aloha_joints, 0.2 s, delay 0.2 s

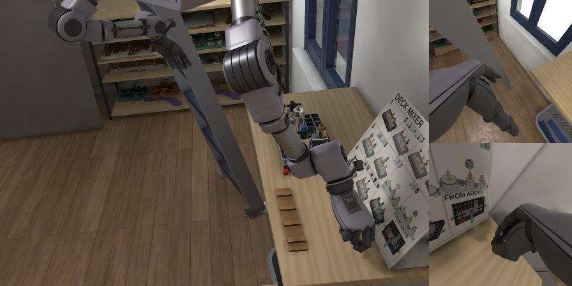R joints -53 37 77 -6 -46 140, -33 -643 55, 0 -2 -100, -33 -95 2, 16, tips 15 31 124, 22 62 125, 5 61 125, -11 40 61, -27 38 55. L joints -61 5 139 3 -49 58, 158 250 218, 9 -53 -84, -70 -63 33, 96, tips 15 12 123, 26 -105 124, 5 -106 125, -16 -106 122, -40 -102 103. Torso joints 734. Base. Camera -726 -999 867, 52 65 -56, 74 -67 -10
[-1.058, 0.086, 2.432, 0.060, -0.853, 1.020, 1.00, 0.015, 0.012, 0.123, 0.026, -0.105, 0.124, 0.005, -0.106, 0.125, -0.016, -0.106, 0.122, -0.040, -0.102, 0.103, -0.922, 0.645, 1.339, -0.113, -0.806, 2.448, 0.17, 0.015, 0.031, 0.124, 0.022, 0.062, 0.125, 0.005, 0.061, 0.125, -0.011, 0.040, 0.061, -0.027, 0.038, 0.055, 0.734, 0.000, 0.000, 0.000]

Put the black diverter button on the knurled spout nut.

[-1.058, 0.085, 2.432, 0.060, -0.853, 1.019, 1.00, 0.015, 0.012, 0.123, 0.026, -0.105, 0.124, 0.005, -0.106, 0.125, -0.016, -0.106, 0.122, -0.040, -0.102, 0.103, -1.044, 0.602, 1.627, -0.394, -0.856, 2.338, 0.01, 0.017, 0.050, 0.117, 0.021, 0.050, 0.122, 0.005, 0.052, 0.121, -0.011, 0.041, 0.058, -0.027, 0.039, 0.052, 0.734, 0.000, 0.000, 0.000]
